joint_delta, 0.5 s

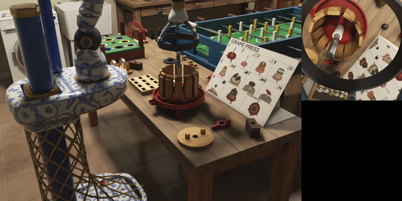R joints 25 12 15 108 -3 60 -9, 455 -79 303, 0 1 -100, 100 -1 0, 142, tips 0 -97 136, 85 49 136, -83 48 137. Torso joints 581. Base. Camera -315 -1265 707, 41 79 -45, 88 -48 -4

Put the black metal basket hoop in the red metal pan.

R542552463593487359434500t500526510i467480513m532481512 B500500500
